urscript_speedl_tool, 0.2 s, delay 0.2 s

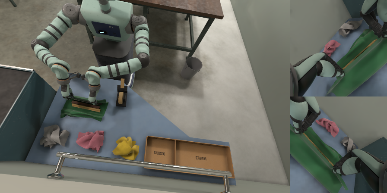R -378 805 361, 6 100 6, -12 7 -99, 0, tips 12 35 105, 17 41 105, 3 40 106. L -233 804 336, 0 100 6, 12 -6 99, 0, tips 12 -35 106, 14 -43 105, 4 -39 106. Base. Camera 875, 10 90 43, 99 -11 0

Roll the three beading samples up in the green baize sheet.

speedl(in_tool([-0.002, 0.076, 0.033, 0.36, -0.01, 0.02]), a=5) # right
rq_move(255) # right
set_thumb([0.000, 0.000, 0.000]) # right
set_index([0.000, 0.000, 0.000]) # right
set_middle([0.000, 0.000, 0.000]) # right
speedl(in_tool([0.002, -0.079, 0.032, -0.37, -0.01, 0.00]), a=5) # left
rq_move(255) # left
set_thumb([0.000, 0.000, 0.000]) # left
set_index([0.000, 0.000, 0.000]) # left
set_middle([0.000, 0.000, 0.000]) # left
set_base([0.000, 0.000, 0.00])
